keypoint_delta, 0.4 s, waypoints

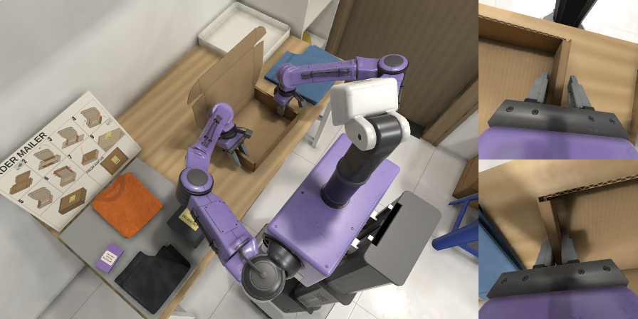R 170 1073 786, 0 100 1, -64 1 -77, 17. L -5 1069 551, 34 86 -38, -62 -10 -78, 41. Base. Camera 1867, -1 89 46, 100 1 0

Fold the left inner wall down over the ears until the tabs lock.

R499501500491500487512500513 L488406445452528539466522556 B500500500
